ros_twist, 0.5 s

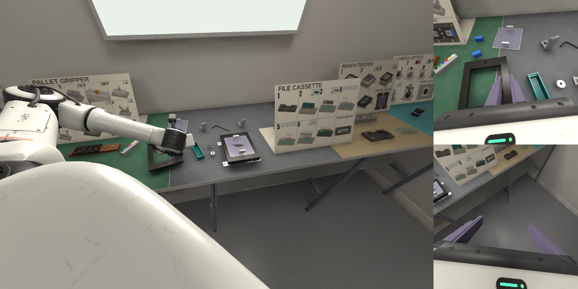R 326 -328 324, 56 4 -83, 0 -100 -5, 128. L 399 470 34, 36 56 -75, 84 -54 0, 20. Base. Head 36 45. Camera 136 48 513, 57 42 -71, 59 -80 0

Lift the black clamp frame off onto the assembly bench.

right_twist: {linear: {x: 0.000, y: 0.000, z: 0.000}, angular: {x: 0.00, y: 0.00, z: 0.00}}
right_gripper: {position: 0.128}
left_twist: {linear: {x: 0.000, y: 0.001, z: -0.030}, angular: {x: -0.02, y: -0.02, z: 0.00}}
left_gripper: {position: 0.036}
cmd_vel: {linear: {x: 0.000, y: 0.000}, angular: {z: 0.000}}
head: {pan: 0.00, tilt: 0.00}
